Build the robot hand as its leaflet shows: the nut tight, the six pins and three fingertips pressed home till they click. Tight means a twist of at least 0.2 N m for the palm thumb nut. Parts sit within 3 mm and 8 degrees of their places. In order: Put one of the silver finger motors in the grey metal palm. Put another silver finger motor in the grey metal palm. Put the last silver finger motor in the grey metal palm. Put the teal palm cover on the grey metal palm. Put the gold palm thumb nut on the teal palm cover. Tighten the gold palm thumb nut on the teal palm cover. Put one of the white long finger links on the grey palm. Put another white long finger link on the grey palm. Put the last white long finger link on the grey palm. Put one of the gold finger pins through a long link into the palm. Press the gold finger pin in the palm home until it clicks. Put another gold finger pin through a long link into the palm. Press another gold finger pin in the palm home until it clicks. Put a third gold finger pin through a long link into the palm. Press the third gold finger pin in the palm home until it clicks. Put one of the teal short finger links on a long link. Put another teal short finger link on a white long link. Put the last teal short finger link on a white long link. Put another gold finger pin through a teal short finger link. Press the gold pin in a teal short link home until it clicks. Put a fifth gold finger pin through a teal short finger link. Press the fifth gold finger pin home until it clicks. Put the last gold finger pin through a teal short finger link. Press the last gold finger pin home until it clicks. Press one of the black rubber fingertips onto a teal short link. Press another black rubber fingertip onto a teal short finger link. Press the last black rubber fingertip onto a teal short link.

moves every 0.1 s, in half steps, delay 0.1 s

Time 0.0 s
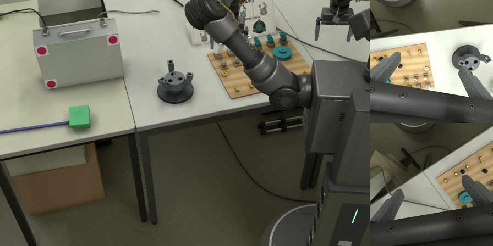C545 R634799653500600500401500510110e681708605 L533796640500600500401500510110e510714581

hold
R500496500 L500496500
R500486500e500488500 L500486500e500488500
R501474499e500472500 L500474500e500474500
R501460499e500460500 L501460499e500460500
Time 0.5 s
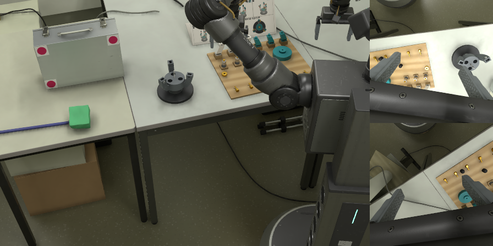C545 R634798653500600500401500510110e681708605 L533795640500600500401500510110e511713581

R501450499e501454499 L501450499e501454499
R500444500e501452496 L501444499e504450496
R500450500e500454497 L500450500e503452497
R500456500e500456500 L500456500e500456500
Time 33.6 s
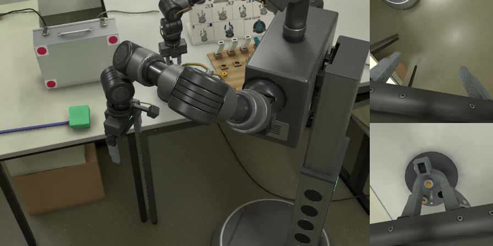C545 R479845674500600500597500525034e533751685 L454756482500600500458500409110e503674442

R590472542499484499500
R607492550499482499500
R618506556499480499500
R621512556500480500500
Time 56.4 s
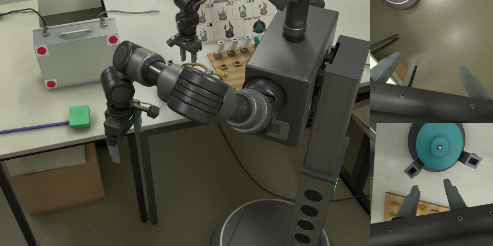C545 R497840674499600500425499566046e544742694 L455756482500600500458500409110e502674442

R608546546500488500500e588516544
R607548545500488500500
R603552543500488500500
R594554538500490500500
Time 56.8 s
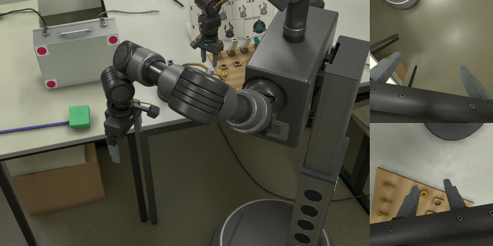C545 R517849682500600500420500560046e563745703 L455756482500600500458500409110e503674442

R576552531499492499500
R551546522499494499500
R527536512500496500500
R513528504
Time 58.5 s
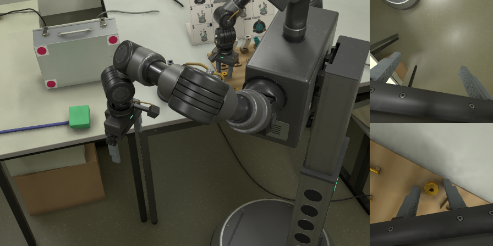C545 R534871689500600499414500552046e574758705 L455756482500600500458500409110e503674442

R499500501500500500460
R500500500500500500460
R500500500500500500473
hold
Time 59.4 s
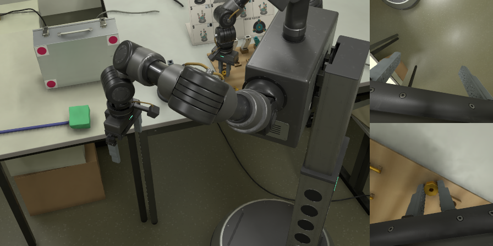C545 R533869689500600500414500552024e575756706 L455756482500600500458500409110e503674442

R463434484501492499500e472460498
R442432474500486500500e453460491
R417436465499480499500
R403440459499478499500
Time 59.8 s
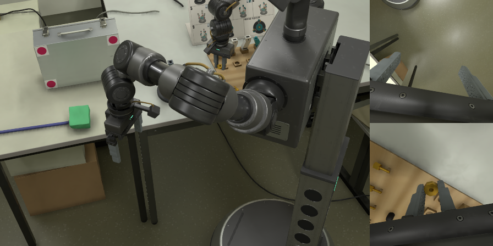C545 R527857686500600500412500547024e570749706 L455756482500600500458500409110e503674442

R397444457500476500500
R393444455500476500500
R393446455500476500500
R393450455500476500500
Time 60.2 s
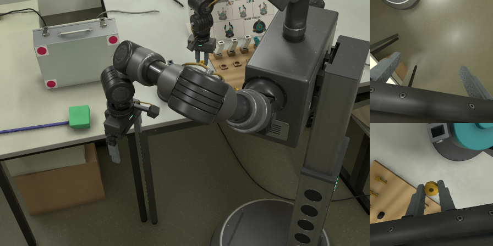C545 R506845678500600500405500531024e553743699 L454756482500600500458500409110e503674442

R402462458500476500500
R412476462500480500500
R432496470500484500500
R452510481500488500500
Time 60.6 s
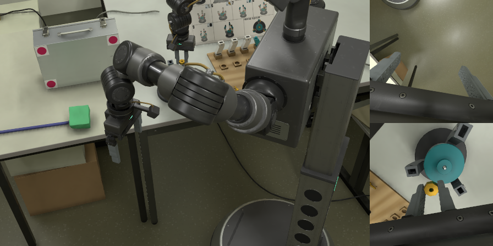C545 R485837669501600500401501516024e535738688 L454756482500600500458500409110e503674442

R474520489
R490520496500498503500
hold
R501504501
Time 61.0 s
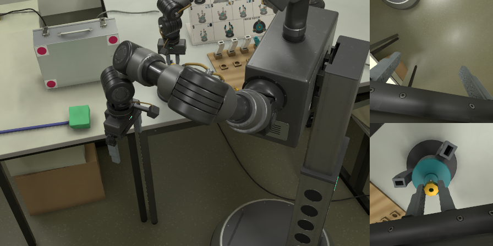C545 R478840666501600500401501510024e529741682 L454756482500600500458500409110e503674442

hold
hold
hold
R500502500
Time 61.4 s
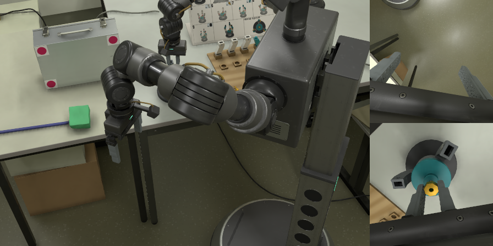C545 R479840666500600500401500510024e530741683 L455756482500600500458500409110e503674442

R501506501
R503510500
R501512499
R500512500
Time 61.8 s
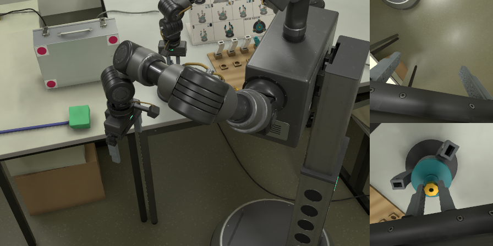C545 R479842666500600500401500510024e529742683 L455756482500600500458500409110e503674442

R500512500
R500510500
R500508500
hold
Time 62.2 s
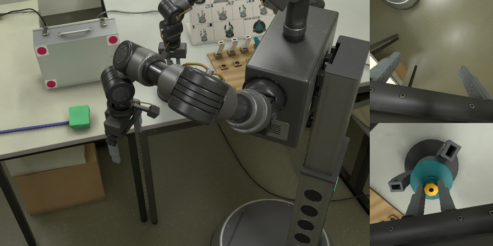C545 R479844666500600500401500510024e529743682 L455756482500600500458500409110e503674442

hold
R499500499500546500500
R500500497500592500500
R500500497500614500500
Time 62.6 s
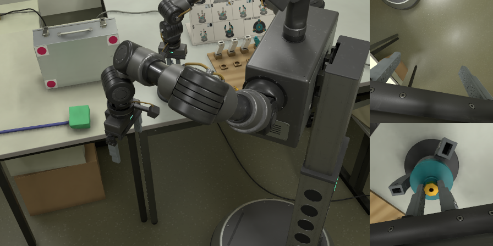C545 R479844667500600500402500521024e529745682 L455756482500600500458500409110e503674442

R499500499499618499500
R499500499499620499500
R499500499501620499500e504520501
R499500499501618499500e499506499
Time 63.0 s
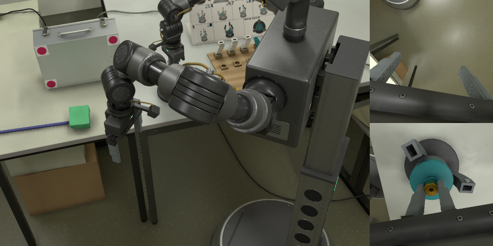C545 R479844666500600499458501591024e531750684 L455756482500600500458500409110e503674442

R499500499500616500500
R499500499500618500500e500498500
R499500499501618499500
R499500499501618499500e497494497
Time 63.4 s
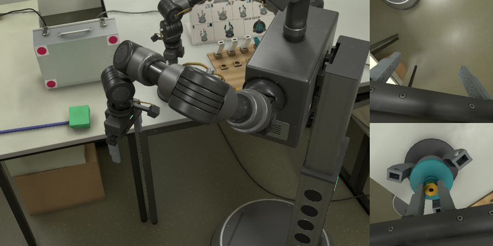C545 R479844666500600499538501592024e531751684 L455756482500600500458500409110e503674442

R499500499500616500500
R499500499501616499500e499498499
R499500499501618499500e497500497
R499500499501618499500e496492496
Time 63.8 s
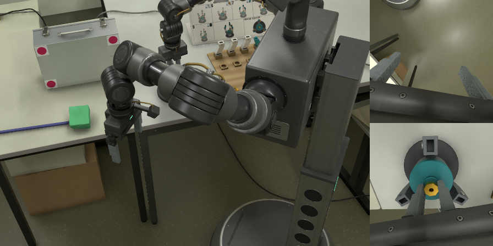C545 R479845666500600499594500534024e532751684 L455756482500600500458500409110e503674442

R499500499501616499500
R500500500501616499500
R500500500500618500500e499506501
R500500500500616500500
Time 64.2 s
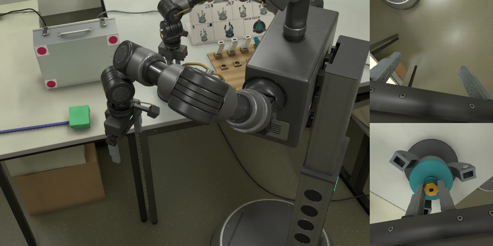C545 R479845666500600500589500454024e532752684 L455756482500600500458500409110e503674442

R500500500501618499500e497496497
R500500500500616497500
R500500500500618500500e496492499
R500500500500618500500e496484499
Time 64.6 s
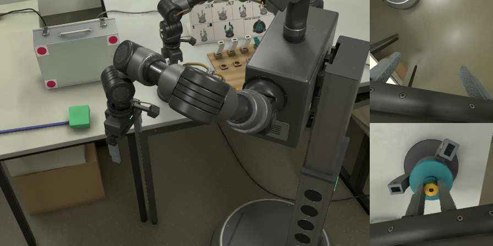C545 R479845666500600500526500403024e532753684 L455756482500600500458500409110e503674442

R501500499500616500500
R500500497501616499500
R500500497500610497500e504520499
R500500497500572500500
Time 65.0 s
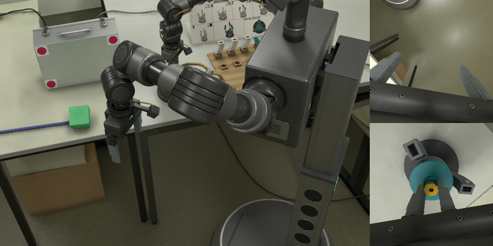C545 R479845667501600500446500416024e532753684 L455756482500600500458500409110e503674442

hold
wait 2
R500500500500500500500
hold
hold
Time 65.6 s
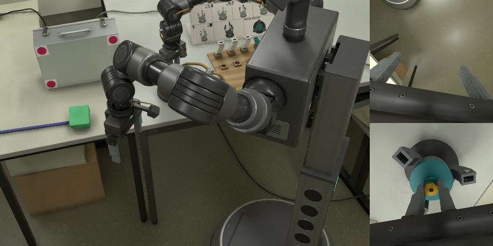C545 R479845667500600500429500429024e532754684 L455756482500600500458500409110e503674442

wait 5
R500500500500500500512
hold
hold
hold
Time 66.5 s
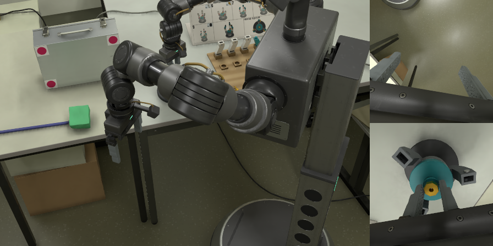C545 R479845667500600500429500430036e532754684 L455756482500600500458500409110e503674442

hold
R500500500500470500500
R501500499500424500500
R500498497499392501500
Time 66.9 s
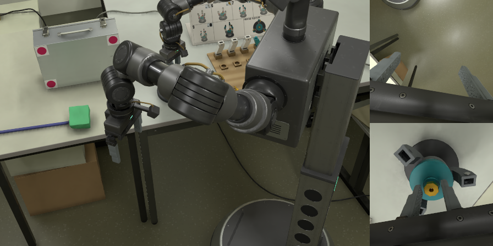C545 R479845667500600500440500420036e532754684 L455756482500600500458500409110e503674442

R500498500499382501500e493474499
R499498501499382501500
R500500500500382500500
R500500500500382500500
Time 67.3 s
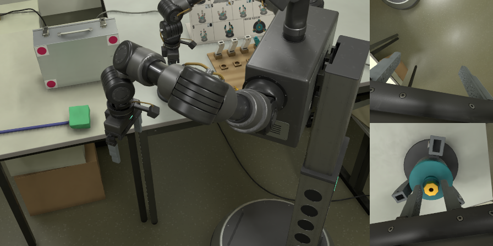C545 R479845666500600499518499402036e531749683 L455756482500600500458500409110e503674442

R500500500500380500500e489472492
R500500500499382501500
R500498500499382501500
R500498500499380501500e491472492
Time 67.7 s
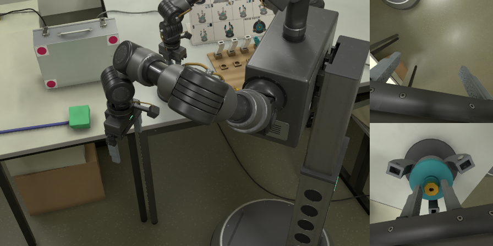C545 R479845666500600499586500449036e529744682 L455756482500600500458500409110e503674442

R500498500499382501500
R501500501500382500500e493484496
R500500500500380500500e496496499
R500500500499382501500
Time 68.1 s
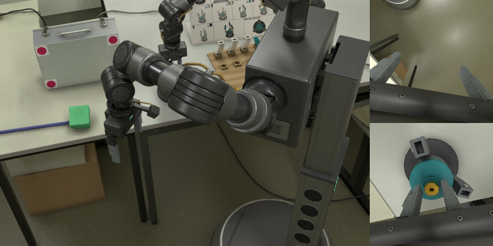C545 R479844666501600499595500530036e527740681 L455756482500600500458500409110e503674442

R500500500499382501500e501502501
R500500500499380501500e501502504
R501500501499382501500e503504503
R500500500499382501500e500500503
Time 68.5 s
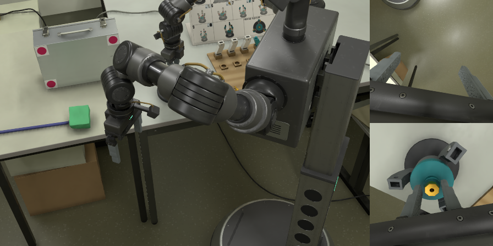C545 R479845666500600499541501591036e527740680 L455756482500600500458500409110e503674442

R500500500499380501500e499500496
R500500500500382500500e497502500
R500498500500382503500e501498501
R500500500499380501500e500500500 Le501502501
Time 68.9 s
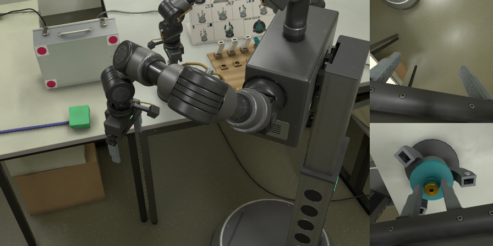C545 R479844666501600499459501591036e527740680 L455756482500600500458500409110e502674442

R501500501500382500500e500504500
R501502499500382500500
R500498500499382501464e500494503
R500500500499410501500
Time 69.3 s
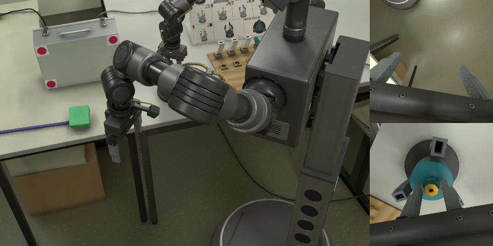C545 R479845666501600500405501530036e527740680 L455756482500600500458500409110e503674442

R500500500500456500500
R500498500500488500500
hold
R500500500500530500500
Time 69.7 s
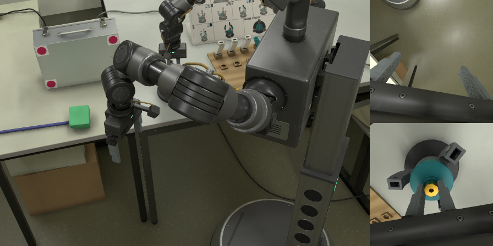C545 R479845666500600499400500500024e527739680 L455756482500600500458500409110e503674442

R500500500501578499500
R500500500501610499500
R500500500500620500500
R500500500500620500500
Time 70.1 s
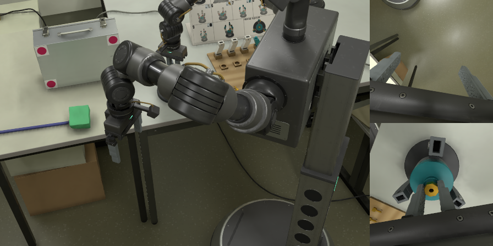C545 R479845666500600499415501553024e528742681 L455756482500600500458500409110e503674442

R500500500501622499500
R500500500501622499500
R500500500500622500500
R501500499500622500500
